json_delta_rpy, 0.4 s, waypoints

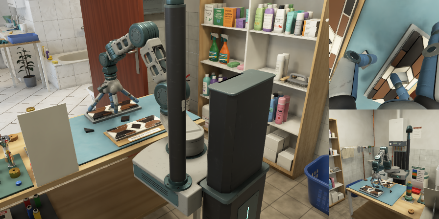R 604 -29 922, 1 0 -100, 93 -36 0, 51, tips 0 -35 158, 124 0 138, 0 34 158, -124 0 138. Base. Camera -563 653 1510, 68 -60 -42, -67 -74 -3

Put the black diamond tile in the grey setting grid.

{"arm": {"position": {"x": -51.6, "y": -24.0, "z": -24.7}, "rotation": {"roll": -0.4, "pitch": 0.5, "yaw": -7.5}, "thumb": {"thumb_x": 0.0, "thumb_y": -0.1, "thumb_z": 0.0}, "index": {"index_x": 0.0, "index_y": 0.0, "index_z": 0.2}, "middle": {"middle_x": 0.0, "middle_y": 0.1, "middle_z": -0.1}, "ring": {"ring_x": -0.3, "ring_y": 0.0, "ring_z": -0.3}}}
